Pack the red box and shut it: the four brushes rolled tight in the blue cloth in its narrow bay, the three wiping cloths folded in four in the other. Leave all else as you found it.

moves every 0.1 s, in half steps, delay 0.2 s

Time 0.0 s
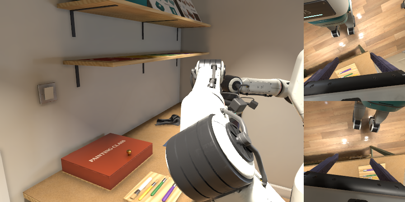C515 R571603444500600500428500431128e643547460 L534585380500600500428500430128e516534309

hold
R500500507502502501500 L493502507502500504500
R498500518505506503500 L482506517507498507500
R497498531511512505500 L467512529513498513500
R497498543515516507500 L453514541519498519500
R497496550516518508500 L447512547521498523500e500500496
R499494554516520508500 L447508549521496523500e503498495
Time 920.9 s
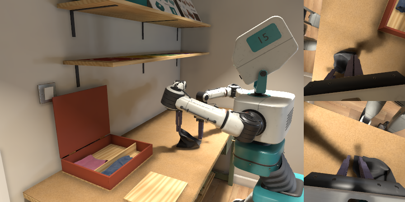C515 R577646573501600500467500406031e639578614 L538623548499600499400499508002e521556475

hold
R501504498
hold
R500500500
hold
hold
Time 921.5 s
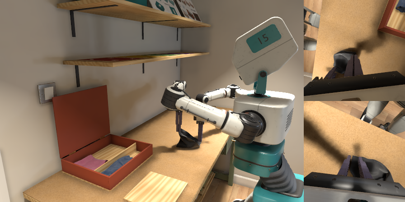C515 R576649572500600500471500404031e638579614 L538624548499600499400499508002e521556475

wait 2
R500502500
R500504500
R500504500
R500504500
R500506500
R500506500
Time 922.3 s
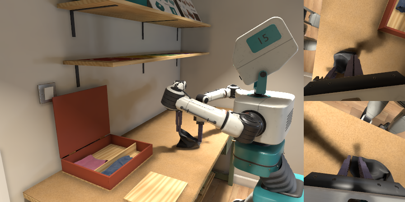C515 R576649572500600500471500404031e638579614 L538624548499600499400499508002e521556475

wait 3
R500504500501500498495
R499504497
hold
R499504497500500500496
R499504494
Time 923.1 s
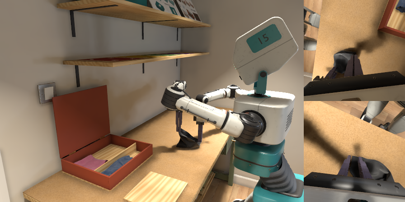C515 R576650571500600500471500404026e638579614 L538624548499600499400499508002e521556475

R499504494501500498496
R499504494
R499504494500500500496
R499504494
R499502494500500500496
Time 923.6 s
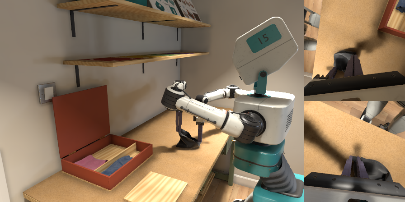C515 R575650570501600500471500404017e636579613 L538624548499600499400499508002e521556475

R499504494
R499504494500500500497
R499504494
hold
R500504496
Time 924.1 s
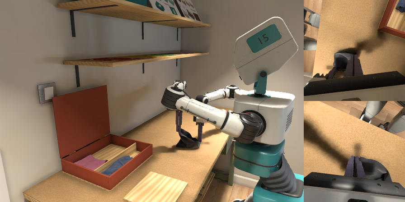C515 R575650569500600500471500404006e636579613 L538623548499600499400499508002e521556475

R500504496498500499497
R501504498
hold
hold
R503504499
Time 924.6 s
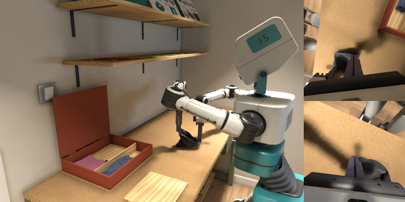C515 R574650569500600500471500404004e635579613 L538624548499600499400499508002e521556475

R503504499498500499505
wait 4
R503498499501498498500 L503498499501502498500
R504490500501496498500 L504496498
R503482502500494500500 L503494495500504500500
R502472504500492500505 L504492493500506500500
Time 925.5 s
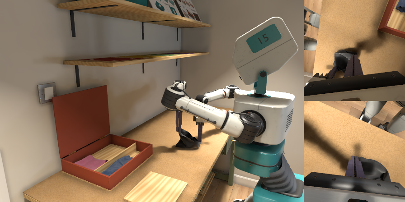C515 R575649569500600500472500404003e635579613 L538623548500600499400500509002e521556475

R502468504500490500500 L506490494501506498500
R501470506500490500500 L506490494501504498500
R502476504501492498500 L505492496500504500500
R502482501501494498500 L502494497
R500490500 L501498498500502500500
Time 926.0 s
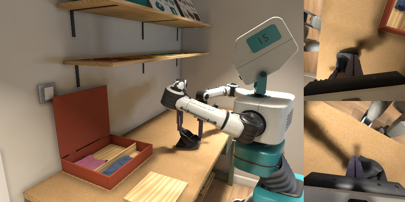C515 R575642569500600500479500402002e636576613 L539621546500600500401500513002e521556473

hold
hold
hold
R502494501500494500500 L502494497500502500500
R503484502499490502500 L504488490502504501500
R505474503501484503500 L506482487503506502500
